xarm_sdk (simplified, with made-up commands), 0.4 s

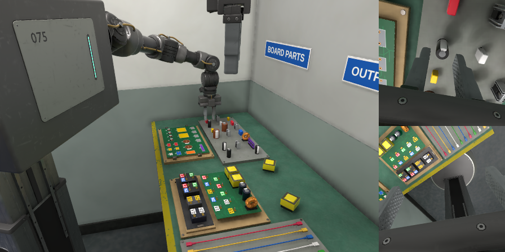R 456 8 489, 0 0 -100, 0 -100 0, 110. L 319 750 62, 0 0 -100, 92 39 0, 31. Base. Camera 473 -439 564, -20 89 -42, 98 20 -3
right.set_servo_cartesian([456.5, 8.4, 489.0, 180.0, 0.0, 0.0])
right.set_gripper_position(850)
left.set_servo_cartesian([319.1, 750.1, 61.7, -179.9, 0.0, 113.1])
left.set_gripper_position(241)
base.move(0.0, 0.0, 0.0)

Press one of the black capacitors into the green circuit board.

right.set_servo_cartesian([456.4, 8.0, 489.1, 180.0, 0.0, 0.0])
left.set_servo_cartesian([319.7, 750.7, 41.1, -179.9, 0.0, 112.6])
